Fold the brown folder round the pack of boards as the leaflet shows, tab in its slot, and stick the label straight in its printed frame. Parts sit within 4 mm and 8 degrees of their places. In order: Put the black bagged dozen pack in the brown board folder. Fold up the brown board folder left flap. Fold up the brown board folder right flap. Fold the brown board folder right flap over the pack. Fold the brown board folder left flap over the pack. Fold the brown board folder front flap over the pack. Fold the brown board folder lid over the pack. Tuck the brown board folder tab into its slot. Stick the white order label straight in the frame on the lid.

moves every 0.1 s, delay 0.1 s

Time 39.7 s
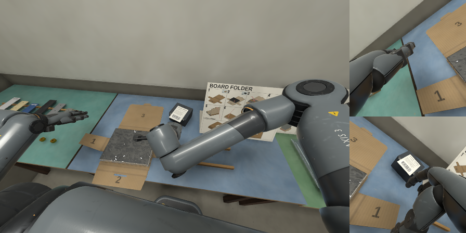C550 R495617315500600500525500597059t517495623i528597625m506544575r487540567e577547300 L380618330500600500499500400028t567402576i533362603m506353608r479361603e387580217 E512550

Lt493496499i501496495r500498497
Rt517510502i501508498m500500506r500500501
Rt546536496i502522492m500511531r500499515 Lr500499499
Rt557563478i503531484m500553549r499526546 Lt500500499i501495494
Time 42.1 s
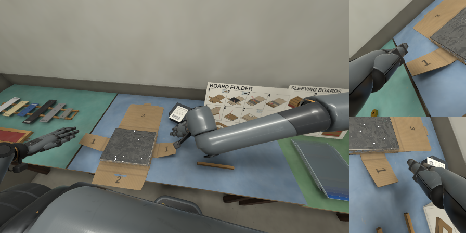C550 R515618311526595482449529581028t558603574i533642597m506653602r478644597e600535286 L370631308502600507479508402027t558397574i533360600m506347601r478356597e402589203 E512550

R513501498493483497500 L492509484501504500500
R513501498493483497500 L492509484501504499500
R514501497494483496500 L492510484502504499500
R514501497494483496500e502491496 L491511484502504500500
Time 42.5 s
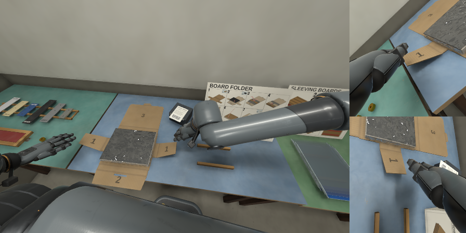C550 R521619310536591481432539562028t558603574i533642597m506653602r478644597e603532284 L366635301503599509473510404027t558397574i533360600m506347601r478356597e404589200 E512550

R514500497494483497500e501490496 L492510484501504500500
R514501497494483497500e501495497 L492510484501504500500
R513504497494484497500 L492511485501504500500
R513507497495486499500 L493512487502503499500
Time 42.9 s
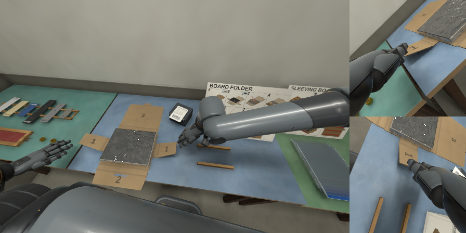C550 R528619309545588484421547538028t558603574i533642597m506653602r478644597e604529282 L362640294504599512467512406027t558397574i533360600m506347601r478356597e406589199 E512550

R512512496498489502500 L495514491502503499500
R511519496500492506500 L496517494502502499500
R510527496501497510500 L498521498503501499500
R509533496503500513500 L500524501504501499500
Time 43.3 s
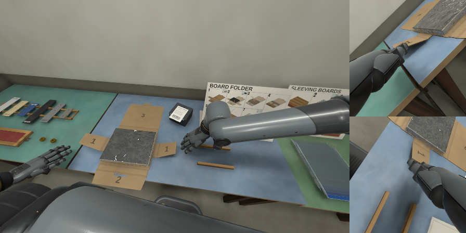C550 R533626308542590489413543525028t558603574i533642597m506653602r478644597e608532279 L360647291506599515464516408027t558397574i533360600m506347601r478356597e407592200 E512550

R507537495505502515500 L502524505504501499500
R505538495505503517500 L502523509504500499500
R502536495506504517500 L501519513503500499500
R499533496506504517500 L502513517502502499500
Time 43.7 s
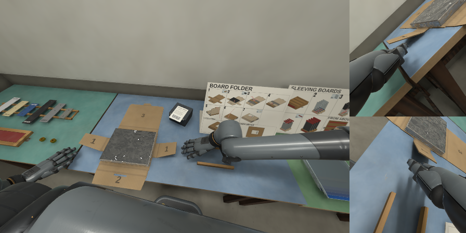C550 R534642306519598494407520530028t558603574i533642597m506653602r478644597e617544270 L360657294509597521463523410027t558397574i533360600m506347601r478356597e409597204 E512550

R495530496506504518500 L502507523
R491526498507504517500 L503502526500503500500
R483518501506502515500 L506497525499504500500
R473509505504499512500 L508492521499505501500
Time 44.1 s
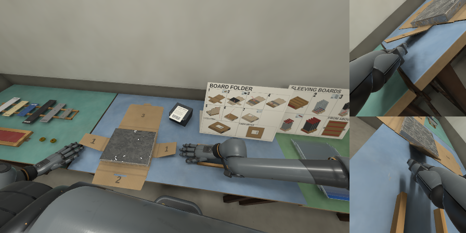C550 R530654305494600502407493536028t558603574i533642597m506653602r478644597e622559260 L362660304510597522460524412027t558397574i533360600m506347601r478356597e406600211 E512550

R463496509503497508500 L512486516499508501500
R459484511503496505500 L516478512499511500500
R460475511502496505500 L519470509500514500500
R462470510502496506500 L522465507501517500500e486487502
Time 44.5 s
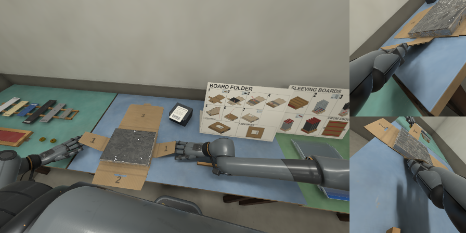C550 R514651309482598506407481531028t558603574i533642597m506653602r478644597e618569263 L368652311512598519447522418027t558397574i533360600m506347601r478356597e402599215 E512550

R464474508502496506500 L525469507500518500500
R463481508502496506500m500501499 L527476507500519500500i500497496
R463490509501496506500 L528486508500519499500i500497495
R465498508501496504500 L527496508500517499500i500496495
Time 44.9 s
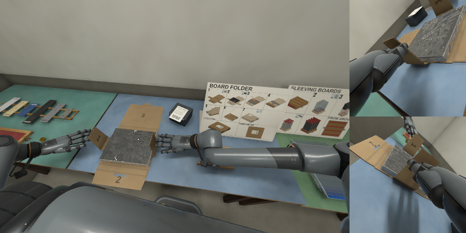C550 R497641313473596507407472524028t558603574i533642597m506652602r478644597e611570273 L379640314516598515426522436027t558397574i533360600m506347601r478356597e396594217 E512550

R467508507501497502500m500501499 L526506508500516499500i501496494
R471516505501498501500m500501499 L525515508500515499500i500496494
R476524503 L523524507500513500500i500497495
R480530502 L519530505500510500500i500498495
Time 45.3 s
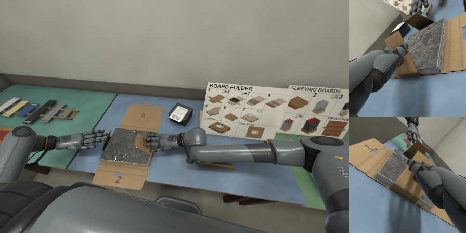C550 R483645316470595506407469520028t558603574i533642597m506654600r478644597e601577280 L391644317520597510413523455028t558397574i533358597m506347601r478356597e394595223 E512550

R486533502 L513532502500505500500
R493531501 L508531500500502500500
R498521500 L501522500i500501500
R498507502501500502500 L496510501i500502503m500502503
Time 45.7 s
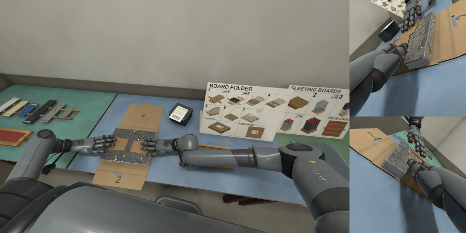C550 R477658317469595507407468520030t558603574i533644595m506655599r478645596e593587280 L396657318522597509410523462030t558397574i534356593m506345599r478355596e396599228 E512550

R489500506500500503500 Lm500503504
R476494511500500504500m500497503 L496503501i500501502m500503504r500502503
R464493514501500503500i500499502m500497503 Li500501502
R458497515501500502500i500500501m500497503 Lm500504504r500503504
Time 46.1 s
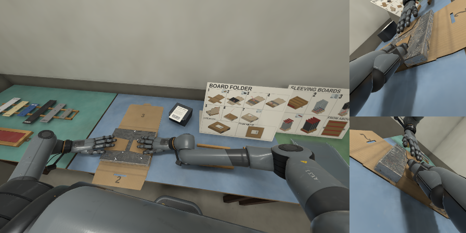C550 R470657320463593507409462519028t558603574i533643596m506653601r478644597e588589281 L395658318522597510410524463031t558397574i534356594m506344597r478354594e396600229 E512550

R454501515 Lm500504505
R457505513i500501498m500499501 Li500502503m500505506r500504504
R473515508i500500499m500501499 Li500502503m500507508
R489522504501500500500i500502497 Li500502504r500504504
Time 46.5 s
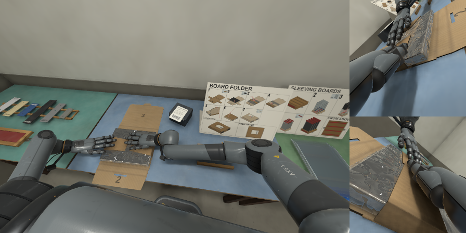C550 R451658325462592507410461519027t558603574i533642597m506651603r478644597e571592287 L395658318523597510410525463031t558397574i534356594m506344598r478354595e396600229 E512550

R498518501i500501499 Li500503504m500507508r500504504
Ri500499501 Lm500507508r500503504
R501511500m500498503 Li500501501m500507507r500503504
Rt499500501r500498502 Li500501501m500507507
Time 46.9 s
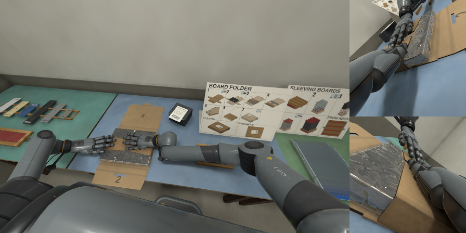C550 R449661326458590508412457519030t558604573i534645593m506655599r478645596e566594287 L394658319523597510411525462029t558397574i533357597m506346600r478356597e395600230 E512550

Ri500497503m500497504 L498503497
R501512501i500497503r500498503 L494495479i500502502
R502514501t501499501m500497504 L490487460498500503500m500507507r500502502
Ri500497503m500497504 L489481451i500500499
